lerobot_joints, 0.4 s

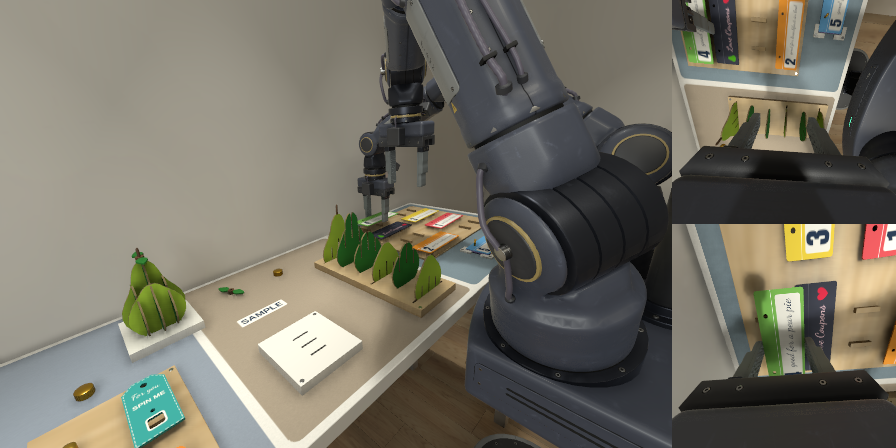R joints -18 59 -22 65 -2 60 -83, 607 -142 47, 0 0 -100, -100 0 0, 58. L joints -28 31 15 94 -24 71 -37, 398 -11 206, 0 0 -100, -100 -1 0, 67. Torso joints 506. Base. Camera -4 543 343, 72 -61 -32, -66 -74 -8
{"right_j1.pos": -18.3, "right_j2.pos": 58.7, "right_j3.pos": -21.6, "right_j4.pos": 65.2, "right_j5.pos": -1.8, "right_j6.pos": 59.9, "right_j7.pos": -82.9, "right_grip.pos": 53, "left_j1.pos": -27.7, "left_j2.pos": 31.3, "left_j3.pos": 15.1, "left_j4.pos": 94.0, "left_j5.pos": -24.0, "left_j6.pos": 71.1, "left_j7.pos": -36.8, "left_grip.pos": 61, "t1.pos": 506.1, "forward.pos": 0.0, "left.pos": 0.0, "turn_left.pos": 0.0}

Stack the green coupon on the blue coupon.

{"right_j1.pos": -22.1, "right_j2.pos": 45.7, "right_j3.pos": -24.9, "right_j4.pos": 90.8, "right_j5.pos": -3.3, "right_j6.pos": 47.7, "right_j7.pos": -84.0, "right_grip.pos": 44, "left_j1.pos": -27.7, "left_j2.pos": 31.3, "left_j3.pos": 15.1, "left_j4.pos": 93.9, "left_j5.pos": -24.0, "left_j6.pos": 71.2, "left_j7.pos": -36.8, "left_grip.pos": 61, "t1.pos": 505.2, "forward.pos": -0.1, "left.pos": 0.1, "turn_left.pos": 0.0}
